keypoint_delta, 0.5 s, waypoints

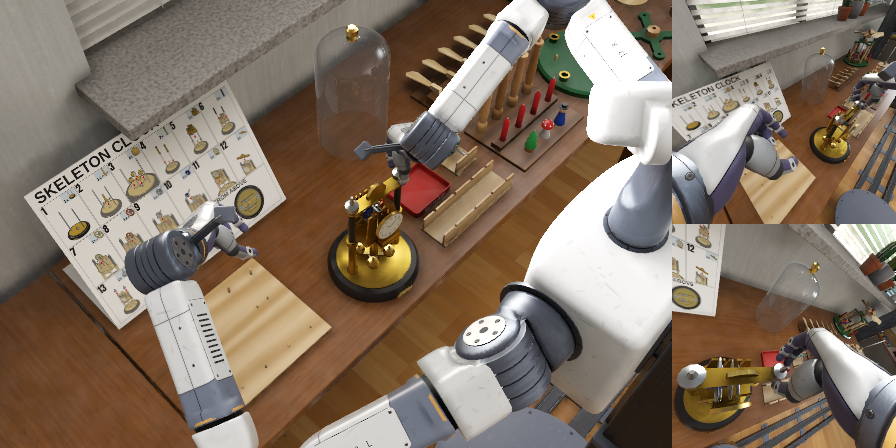R 95 1058 889, -1 100 1, -16 -1 99, 28, tips 14 25 124, 24 68 126, 6 68 126, -10 43 56, -22 42 51. L -164 959 666, 54 82 19, 34 0 -94, 21, tips 16 -22 124, 15 -72 126, 6 -43 74, -10 -40 66, -22 -39 59. Base. Camera 1322, -2 81 59, 100 2 0

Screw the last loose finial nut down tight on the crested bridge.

R501500502541500529456500465t501500500i500502499m500501500r500498508l501498506 L500500501500500499500500499t500500500i500500500m500500500r500500500l500500500
